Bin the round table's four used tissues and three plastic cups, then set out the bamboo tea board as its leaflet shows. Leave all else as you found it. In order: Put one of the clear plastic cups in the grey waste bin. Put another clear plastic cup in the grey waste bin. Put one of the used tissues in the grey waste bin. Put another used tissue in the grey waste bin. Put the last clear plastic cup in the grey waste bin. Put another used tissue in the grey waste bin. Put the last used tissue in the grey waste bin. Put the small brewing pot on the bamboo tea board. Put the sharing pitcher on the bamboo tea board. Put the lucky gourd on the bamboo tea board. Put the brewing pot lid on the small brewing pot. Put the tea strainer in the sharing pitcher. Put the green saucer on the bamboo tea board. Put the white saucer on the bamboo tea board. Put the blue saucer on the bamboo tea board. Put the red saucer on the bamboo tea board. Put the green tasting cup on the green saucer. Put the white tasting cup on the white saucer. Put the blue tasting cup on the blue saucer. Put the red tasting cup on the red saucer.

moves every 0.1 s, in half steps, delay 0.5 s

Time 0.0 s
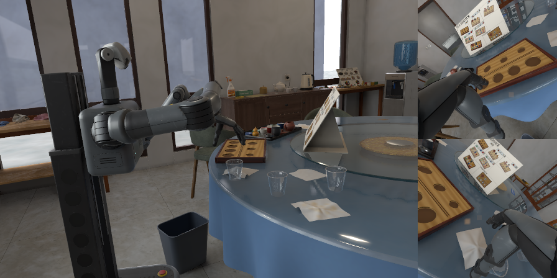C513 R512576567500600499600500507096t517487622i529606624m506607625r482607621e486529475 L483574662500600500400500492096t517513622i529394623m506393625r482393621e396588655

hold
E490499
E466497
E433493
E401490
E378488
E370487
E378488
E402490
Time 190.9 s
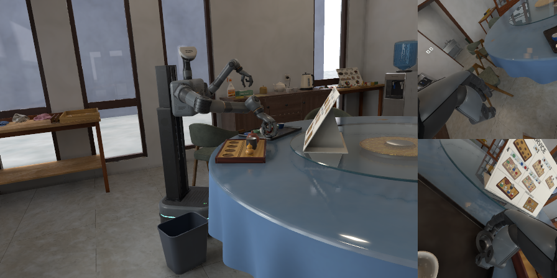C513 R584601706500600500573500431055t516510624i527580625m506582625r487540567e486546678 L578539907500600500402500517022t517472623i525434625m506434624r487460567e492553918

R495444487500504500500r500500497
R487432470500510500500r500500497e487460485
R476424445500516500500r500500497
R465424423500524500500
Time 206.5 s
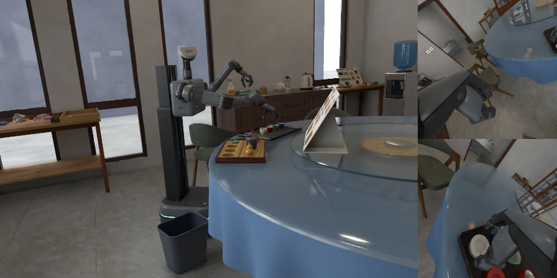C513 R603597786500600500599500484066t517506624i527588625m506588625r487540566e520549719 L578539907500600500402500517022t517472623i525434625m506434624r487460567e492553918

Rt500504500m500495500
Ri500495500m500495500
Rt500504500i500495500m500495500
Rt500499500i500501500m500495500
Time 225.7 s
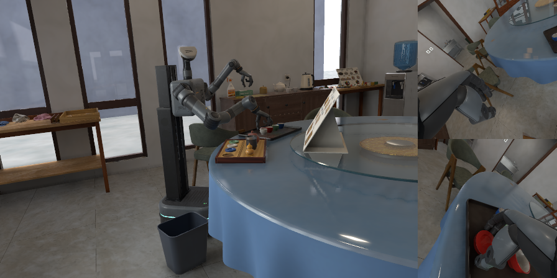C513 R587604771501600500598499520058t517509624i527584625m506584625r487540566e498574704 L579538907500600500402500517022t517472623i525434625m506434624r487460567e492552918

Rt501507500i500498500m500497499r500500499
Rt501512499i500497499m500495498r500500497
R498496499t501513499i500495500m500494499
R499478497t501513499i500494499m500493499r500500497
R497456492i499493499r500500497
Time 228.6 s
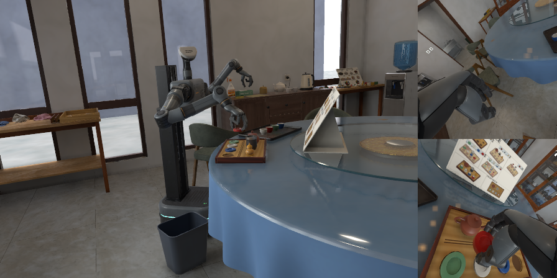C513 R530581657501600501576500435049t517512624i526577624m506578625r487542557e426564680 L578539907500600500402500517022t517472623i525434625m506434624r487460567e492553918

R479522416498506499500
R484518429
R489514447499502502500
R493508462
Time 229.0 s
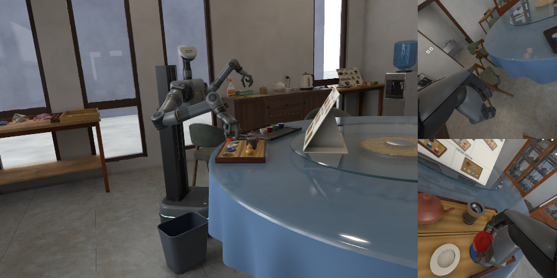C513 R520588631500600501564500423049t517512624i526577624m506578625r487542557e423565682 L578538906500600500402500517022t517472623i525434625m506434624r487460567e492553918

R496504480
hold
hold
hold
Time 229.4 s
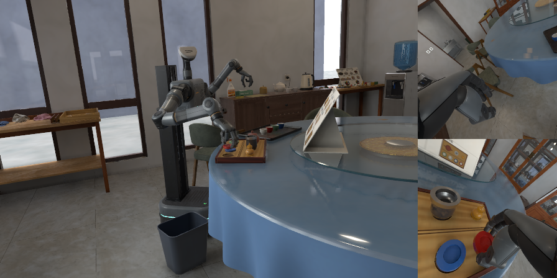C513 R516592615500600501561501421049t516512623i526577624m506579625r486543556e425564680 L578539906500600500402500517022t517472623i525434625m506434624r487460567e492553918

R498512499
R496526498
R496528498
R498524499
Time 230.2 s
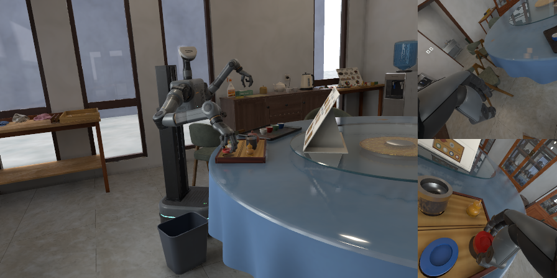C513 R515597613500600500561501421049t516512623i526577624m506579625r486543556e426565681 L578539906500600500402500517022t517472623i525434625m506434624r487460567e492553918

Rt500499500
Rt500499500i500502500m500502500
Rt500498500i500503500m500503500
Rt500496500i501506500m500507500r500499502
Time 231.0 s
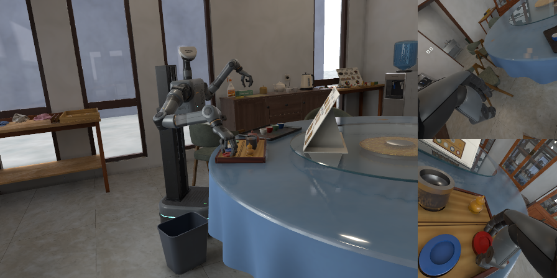C513 R515600612500600500561500421054t516510624i527580625m506581625r486543556e426566681 L578539907500600500402500517022t517472623i525434625m506434624r487460567e492553918

R504486506m500499500r500499504
R507470514t500502500i500499500m500497500r500499503
R514456526t500504500i500498500m500499500
R523448541t501508500i500496500m500497500r500500499
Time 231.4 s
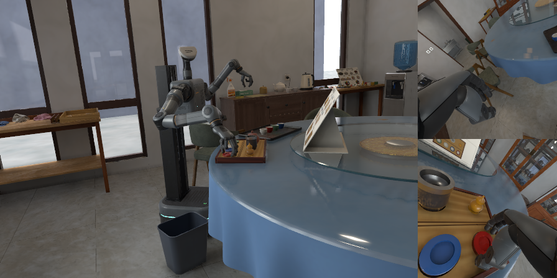C513 R515600613500600500561500421061t516508624i527585624m506586625r487541562e426566681 L578539907500600500402500517022t517472623i525434625m506434624r487460567e492553918

R533442559500496500500t501500500i500499500m500499500r500500501e504484491
R541438574500494500500t500498500i500501500r500500501e510480487
R553440592500490500500e517482486
R563448603502486501500
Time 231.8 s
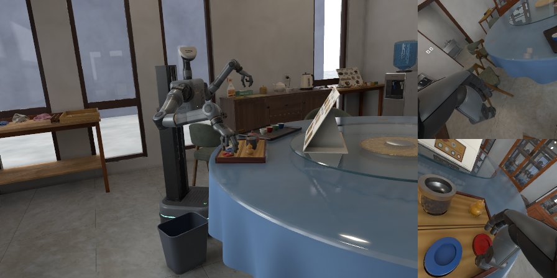C513 R517594616500600500561500421058t516510624i527584624m506585624r487540566e426565681 L578538906500600500402500517022t517472623i525434625m506434624r487460567e492553918

R571464611503480499500
R573480614503476499500
R573494614502474501500
R575500615500472500500
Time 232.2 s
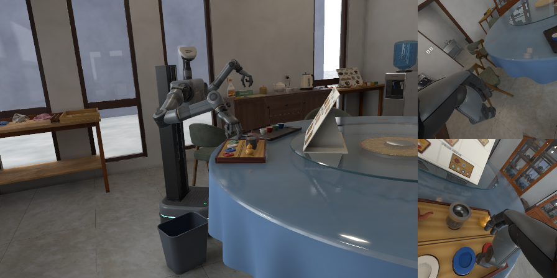C513 R526581632500600500565500424056t517511624i527583624m506584624r487540567e428561678 L578538906500600500402500517022t517472623i525434625m506434624r487460567e492553918

R575508615501470498500
R576514613501470498500
R576518613501468498500
R576520613501468498500
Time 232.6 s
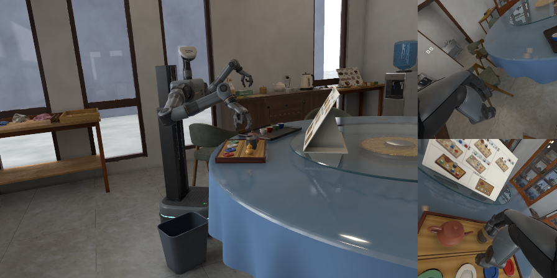C513 R542576656499600501577501436056t517510624i527583624m506584624r487540567e438559675 L578538907500600500401500517022t517472623i525434625m506434624r487460567e492553918

R574520613500470500500
R574520617500472500500
R574520619501474498500
R572520618501476498500
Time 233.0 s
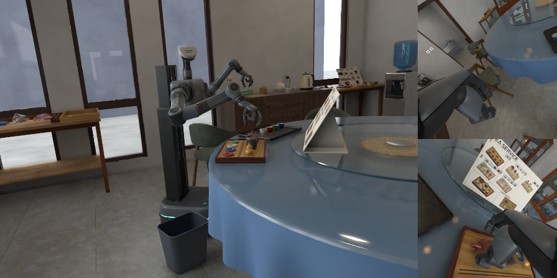C513 R558578682500600500589500455056t517510624i527583624m506584624r487540567e452561675 L578538906500600500401500517022t517472623i525434625m506434624r487460567e492553918

R569518619503478499500
R566516620503482499500
R563516618501488498500
R561518613501490498500
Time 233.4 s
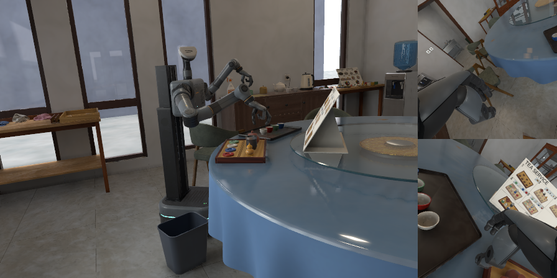C513 R574583707499600499597500475056t517510624i527583624m506584624r487540567e472565680 L579539907500600500401500517022t517472623i525434625m506434624r487460567e492553918

R555518602e566496558
R550518588501496498500
R544518573501496498500
R534518560
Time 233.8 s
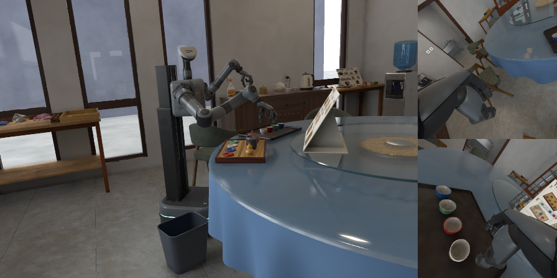C513 R589586733499600499599501488057t517510624i527583624m506584624r487540567e491567691 L578539906500600500401500517022t517472623i525434625m506434624r487460567e492553918

R527514543
R521508531
R510506516
hold
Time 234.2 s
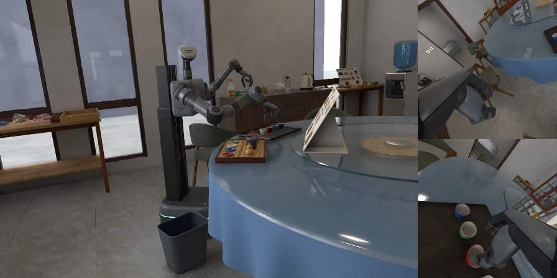C513 R599590751499600499600501492057t517510624i527583624m506584624r487540567e502566701 L578539907500600500401500517022t517472623i525434625m506434624r487460567e492553918

R500500500
hold
R500502500
R501516498
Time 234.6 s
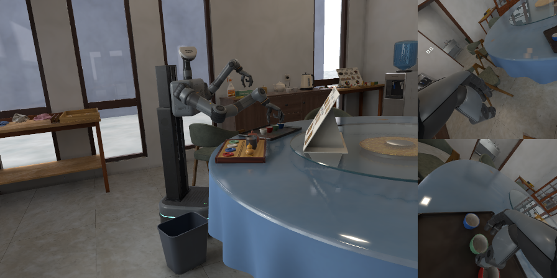C513 R605592760500600499600500492057t517510624i527583624m506584624r487540567e508566710 L579539907500600500401500517022t517472623i525434625m506434624r487460567e492553918

R501530498
R499532497
R498526499t500503500i500497500m500497500
Rt500505500i499495500m500495500
R500502500t500505500m500495500
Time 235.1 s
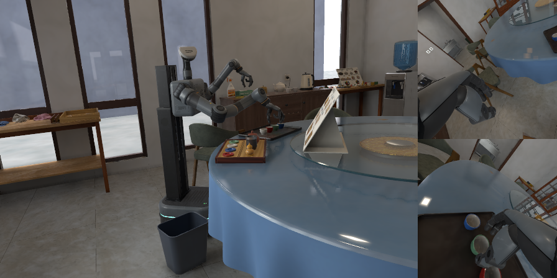C513 R605593760500600500600500492057t517510624i527583624m506584624r487540567e508566710 L578539907500600500402500517022t517472623i525434625m506434624r487460567e492553918

Rt500504500i500495500m500495500
Rt500504500i500495500m500495500
R500500500t500504500i500495500m500495500
Rt500499500i500495500m500495500
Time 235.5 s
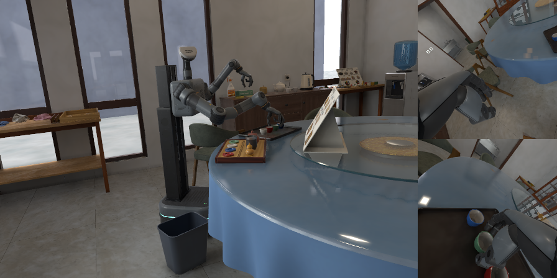C513 R605599760500600500600500492052t517513624i527581625m506581624r487540567e507568711 L579539907500600500402500517022t517472623i525434625m506434624r487460567e492553918

Rt500502500i500499500m500499500
Rt500508499i500499500m500499499r500500498
Rt501514498i500497499m500497499r500500497
R500496500r500500497
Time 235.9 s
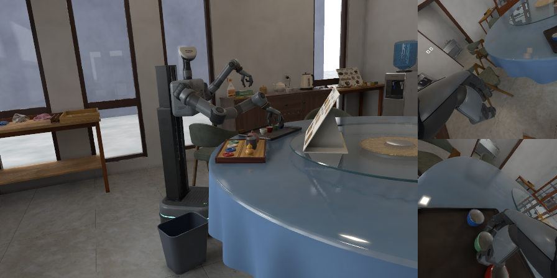C513 R605599760500600500600500492042t517516624i526575625m506575625r487540567e507568711 L578539907500600500402500517022t517472623i525434625m506434624r487460567e492553918

R499478497t501512498i499493499m500493498r500500497
R494456493500498500500r500500497
R482442481500494500500r500500497
R468436464500492500500m500493499r500500497e483482455
R449440442502488501500
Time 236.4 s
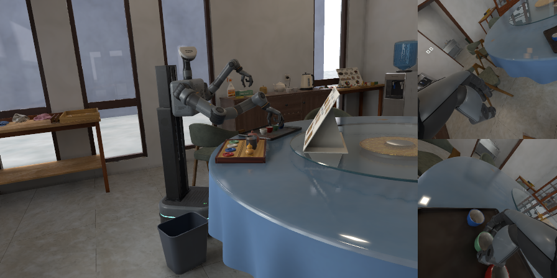C513 R605599760500600500600500492040t517518623i526575625m506575624r487540565e507568711 L578539907500600500402500517022t517472623i525434625m506434624r487460567e492553918

R432444423502484501500r500501497
R419456408500482500500
R411468400499484502500
R408482399499488502500r500501499
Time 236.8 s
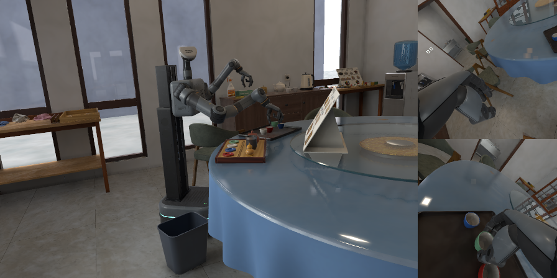C513 R602589757500600500600500495040t517518623i526574625m506575624r487540561e506565705 L579539907500600500401500517022t517472623i525434625m506434624r487460567e492553918

R406492396499492502500
R406502396501494503500
R406508396501494503500
R406512398499492502500
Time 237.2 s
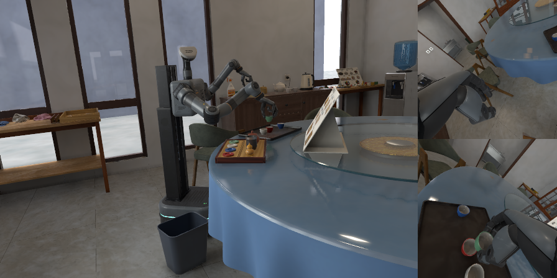C513 R587578740501600500600499507040t517518623i526574625m506575625r487541558e490565689 L579539906500600500402500517022t517472623i525434625m506434624r487460567e492553918

R407516399499488502500
R411520400499486502500
R415522402499484502500
R421522412499484502500
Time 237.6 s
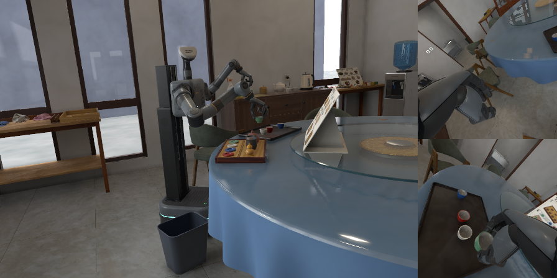C513 R569577720501600500599499512040t517518623i526574625m506575625r487542557e470564679 L579539906500600500402500517022t517472623i525434625m506434624r487460567e492553918

R432520423501488503500
R441518436501492503500
R450514446499494502500
R462510459500496500500
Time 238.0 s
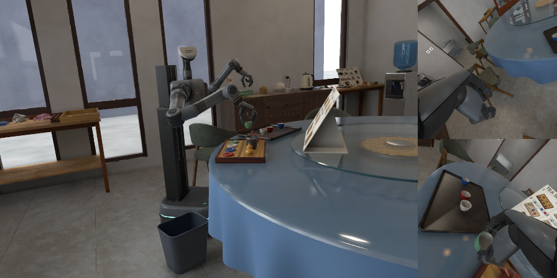C513 R547581696501600500598499522040t517518623i526574625m506575625r487542557e437561676 L578539907500600500402500517022t517472623i525434625m506434624r487460567e492553918

R471506472
R485504484
R496500494499500502500
R500500500
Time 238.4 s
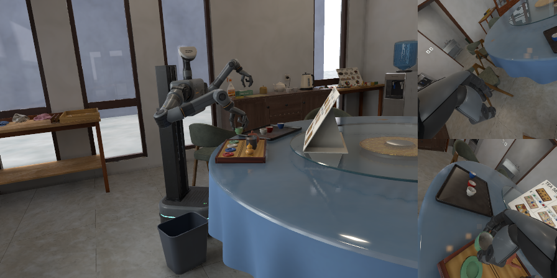C513 R533585681500600500595500530040t517518623i526574625m506575625r487542557e424563680 L578539906500600500402500517022t517472623i525434625m506434624r487460567e492553918

hold
hold
hold
R498512499
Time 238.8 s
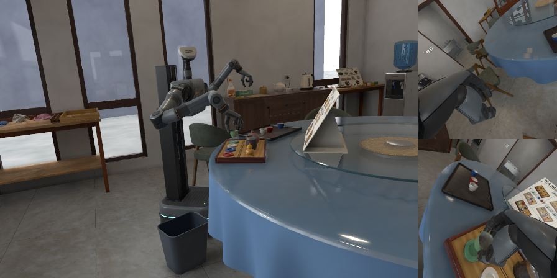C513 R527586675501600500595499531040t517518623i526574625m506575625r487542557e422564682 L578538906500600500402500517022t517472623i525434625m506434624r487460567e492553918

R498526499
R498530499
R498526499
R498520499
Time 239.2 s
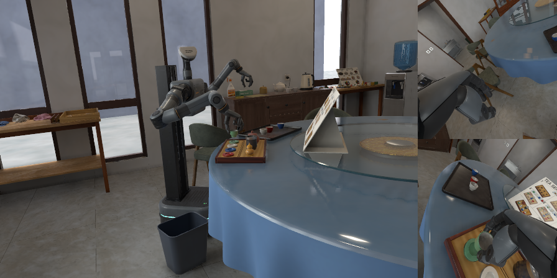C513 R527586676500600500595500531040t517518623i526574625m506575625r487542557e422564682 L578539907500600500402500517022t517472623i525434625m506434624r487460567e492553918

R500514500t501509499i500495500m500495499r500501499
Rt500503500i500498500m500498500r500501500
Rt500499500i500501500m500501500r500499500
Rt500499500m500501500r500499501
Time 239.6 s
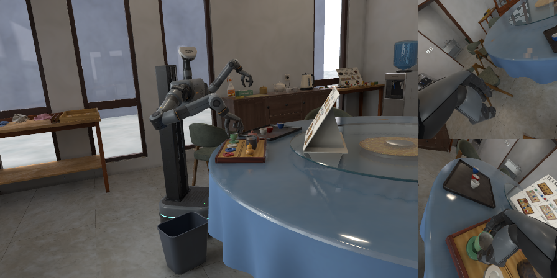C513 R527591675500600500595500531040t517518623i526574625m506575625r487542557e421565683 L578539906500600500402500517022t517472623i525434625m506434624r487460567e492553918

R500500500t500499500i500502500m500502500
Rt500498500i500503500m500502500
Rt500496500i500504500m500504500
Rt500497500r500500501
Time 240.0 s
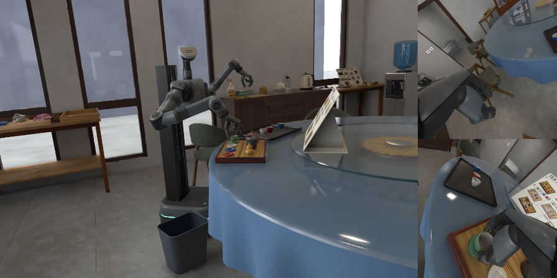C513 R527593675500600500595500531042t517517624i526575625m506575625r486542557e420566683 L578539907500600500402500517022t517472623i525434625m506434624r487460567e492553918

Ri500502500r500499504
Rr500499505
R500496500r500499506
R504484502r500499505
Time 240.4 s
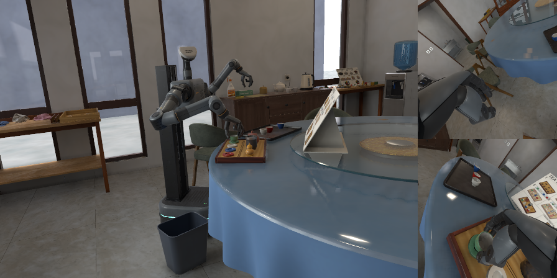C513 R527593675500600500595500531047t517514624i526578625m506578625r487542557e420566683 L578539907500600500402500517022t517472623i525434625m506434624r487460567e492553918

R508472506t500498500i500503500m500502500
R520464518499502502500t500497500m500503500r500500502
R534464531i500503500
R548468550500506504500
